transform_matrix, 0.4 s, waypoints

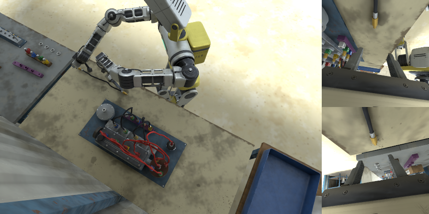R 669 -239 75, 46 -46 -76, 71 71 0, 60. L 382 36 107, -39 51 -76, -80 -60 1, 60. Base. Camera 315 673 1176, -10 -37 -92, -97 26 1
right matrix: -0.537 0.705 0.463 0.669 0.537 0.709 -0.457 -0.239 -0.650 0.003 -0.760 0.075; gripper: 0.060
left matrix: 0.458 -0.798 -0.393 0.382 -0.612 -0.603 0.511 0.036 -0.645 0.007 -0.764 0.107; gripper: 0.060
base: 0.000 0.000 0.000

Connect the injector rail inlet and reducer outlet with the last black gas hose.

right matrix: -0.535 0.706 0.465 0.668 0.534 0.708 -0.461 -0.239 -0.655 0.001 -0.756 0.073
left matrix: 0.490 -0.762 -0.424 0.406 -0.576 -0.648 0.498 0.030 -0.654 0.000 -0.756 0.073
